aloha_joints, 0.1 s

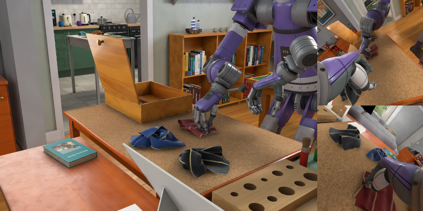R joints 56 12 -59 95 -1 -85 61, 501 6 804, 1 -5 -100, 100 -6 1, 0, tips 15 38 124, 22 49 125, 6 51 126, -12 47 122. L joints 55 52 -27 100 89 -82 -53, 457 230 924, 0 0 -100, -18 98 0, 31, tips 15 -24 125, 21 -70 125, 4 -70 125, -13 -70 122. Torso joints 454. Base. Camera 1264 825 1239, -53 -79 -30, -83 56 -1
[0.960, 0.908, -0.469, 1.737, 1.558, -1.438, -0.925, 0.33, 0.015, -0.024, 0.125, 0.021, -0.070, 0.125, 0.004, -0.070, 0.125, -0.013, -0.070, 0.122, 0.969, 0.212, -1.023, 1.655, -0.011, -1.489, 1.057, 0.00, 0.015, 0.038, 0.124, 0.022, 0.049, 0.125, 0.006, 0.051, 0.126, -0.012, 0.047, 0.122, 0.454, 0.000, 0.000, 0.000]

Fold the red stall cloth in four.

[0.960, 0.907, -0.469, 1.737, 1.558, -1.438, -0.925, 0.33, 0.015, -0.024, 0.125, 0.021, -0.070, 0.126, 0.004, -0.070, 0.126, -0.013, -0.070, 0.122, 0.966, 0.208, -1.028, 1.640, -0.018, -1.481, 1.059, 0.00, 0.019, 0.069, 0.109, 0.019, 0.030, 0.116, 0.005, 0.041, 0.120, -0.012, 0.047, 0.122, 0.454, 0.000, 0.000, 0.000]
